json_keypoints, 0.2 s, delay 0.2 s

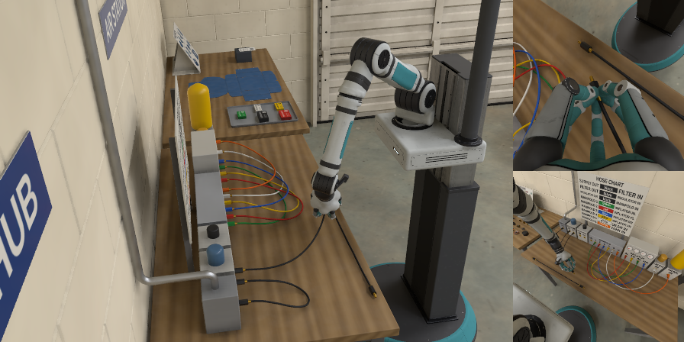R 416 148 76, -16 -57 -81, 30 75 -59, 6, tips 0 -11 141, 10 -4 143, 8 7 142, -9 7 143, -11 -5 143. Base. Camera 805 1659 1118, -9 -87 -49, -99 13 -5
{"arm": {"points": [435.1, 216.4, 173.4, 411.7, 138.7, 84.0, 419.6, 158.3, 68.7], "thumb": [0.0, -10.9, 140.8], "index": [10.1, -4.5, 143.1], "middle": [8.5, 6.5, 142.5], "ring": [-9.1, 7.2, 142.5], "little": [-11.2, -4.9, 143.2]}, "base": [0.0, 0.0, 0.000]}

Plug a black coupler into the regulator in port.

{"arm": {"points": [434.4, 251.8, 189.6, 453.1, 165.3, 106.4, 453.7, 195.4, 83.7], "thumb": [0.0, 6.5, 127.2], "index": [-21.4, 6.6, 114.3], "middle": [-13.1, -18.1, 114.4], "ring": [12.7, -17.4, 114.5], "little": [20.2, 6.5, 114.4]}, "base": [0.2, 0.1, 0.000]}
